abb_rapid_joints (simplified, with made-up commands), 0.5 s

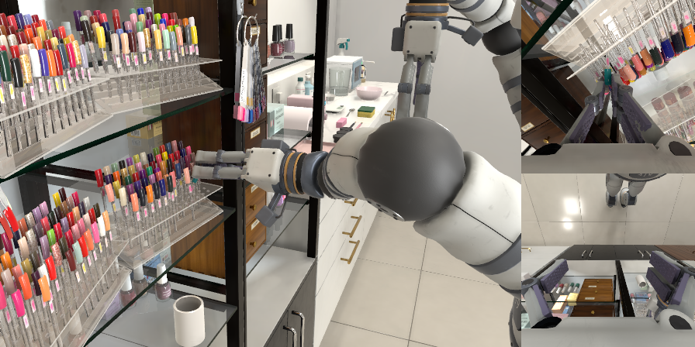R joints 163 26 74 85 -34 -109 61, 269 -114 1190, 0 0 -100, 0 100 0, 120. L joints 137 21 57 109 -155 -65 81, 574 53 1107, 99 -9 -10, 13 83 55, 10. Torso joints 436. Camera 210 710 1368, 36 -87 -34, -93 -38 0
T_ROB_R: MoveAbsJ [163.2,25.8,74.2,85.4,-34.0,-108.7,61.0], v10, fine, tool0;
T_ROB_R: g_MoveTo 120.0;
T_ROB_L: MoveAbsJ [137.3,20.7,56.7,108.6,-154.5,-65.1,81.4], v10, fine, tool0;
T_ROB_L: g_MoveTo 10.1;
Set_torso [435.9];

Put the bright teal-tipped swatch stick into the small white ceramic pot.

T_ROB_L: MoveAbsJ [137.9,24.1,61.3,109.0,-151.5,-63.4,86.1], v50, fine, tool0;
T_ROB_L: g_MoveTo 7.8;
